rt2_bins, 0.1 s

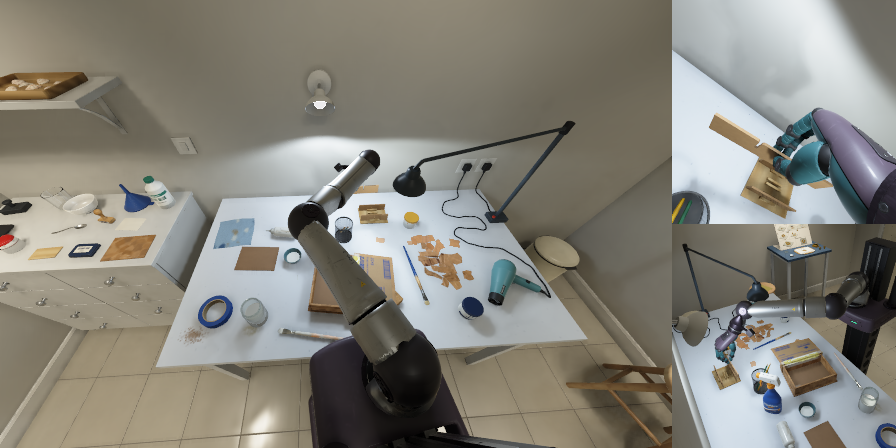R 755 -108 205, 0 0 -100, 99 -12 0, 0, tips 15 38 124, 23 53 125, 6 54 125, -10 42 57, -22 42 52. Base. Camera 20 138 848, 64 -14 -76, -21 -98 0

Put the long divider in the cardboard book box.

0 123 136 144 129 128 132 255 128 128 128 128 128 128 128 128 128 128 128 128 128 128 128 128 128 128
